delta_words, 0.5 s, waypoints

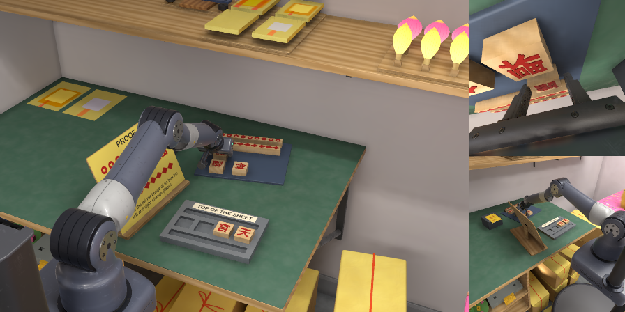R -46 1074 1662, 15 73 67, -98 1 21, 59. Base. Camera 1109, 0 55 84, 100 0 0

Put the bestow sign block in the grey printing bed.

R up 1 close 22 B500500500
